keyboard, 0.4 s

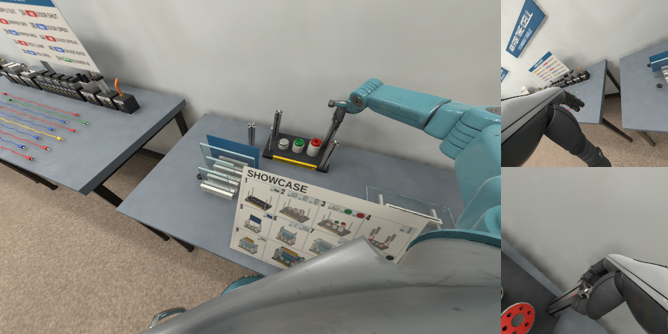R 369 460 595, -3 100 1, 33 0 94, 23, tips 14 27 124, 22 64 126, 7 65 125. L -479 177 141, 0 100 0, 34 0 -94, 96, tips 15 12 123, 21 -106 124, 4 -106 125. Base. Head -20 52. Camera 1389, 0 79 62, 100 0 0

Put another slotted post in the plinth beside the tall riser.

R> d1 f6 x15
